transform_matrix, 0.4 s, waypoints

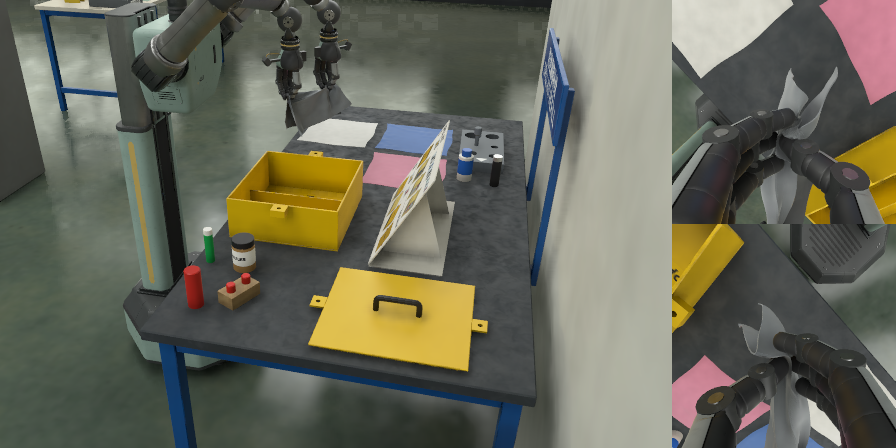R 422 -12 260, -1 -1 -100, -75 66 0, 0, tips 0 -5 144, 23 1 145, 0 12 148, -23 16 146. L 522 103 264, 0 0 -100, 75 -67 0, 0, tips 0 5 145, 23 0 145, 0 -12 149, -23 -6 145. Base. Camera 969 -1943 912, -17 85 -49, 98 21 1
right matrix: -0.663 -0.749 -0.007 0.422 -0.749 0.663 -0.010 -0.012 0.012 -0.002 -1.000 0.260; gripper: 0.000; thumb: 0.000 -0.005 0.144; index: 0.023 0.001 0.145; middle: 0.000 0.012 0.148; ring: -0.023 0.016 0.146
left matrix: 0.666 0.746 0.004 0.522 0.746 -0.666 0.000 0.103 0.002 0.003 -1.000 0.264; gripper: 0.000; thumb: 0.000 0.005 0.145; index: 0.023 0.000 0.145; middle: 0.000 -0.012 0.149; ring: -0.023 -0.006 0.145
base: 0.000 0.000 0.000

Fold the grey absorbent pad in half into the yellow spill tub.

right thumb: 0.000 0.002 0.141; middle: 0.000 0.004 0.145; ring: -0.023 0.016 0.145
left matrix: 0.666 0.746 0.004 0.522 0.746 -0.666 -0.001 0.103 0.002 0.003 -1.000 0.264; thumb: 0.000 -0.003 0.142; index: 0.023 0.001 0.145; middle: 0.000 -0.002 0.145; ring: -0.023 -0.005 0.146
